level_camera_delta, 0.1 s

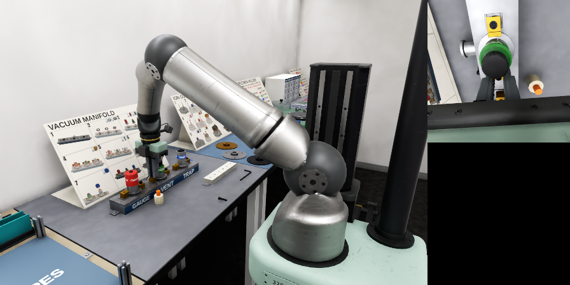R -220 424 941, 0 100 0, 85 0 -53, 12. Base. Camera 494, 0 31 95, 100 1 0

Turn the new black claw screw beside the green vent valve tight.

R490500496500500500500 B500500500
